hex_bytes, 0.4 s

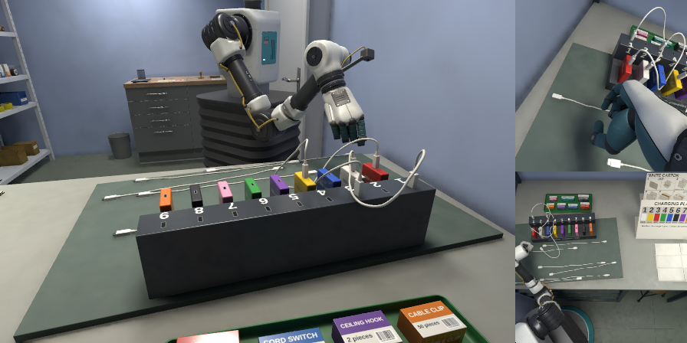R 239 226 716, 31 93 20, 8 18 -98, 11, tips 18 29 106, 17 66 108, 7 43 74, -10 41 66, -21 39 59. Base. Camera 347, -1 39 92, 100 2 0

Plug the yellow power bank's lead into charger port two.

6D497D87475072AB09E25800800800800800800800800800800800800800800800800800800
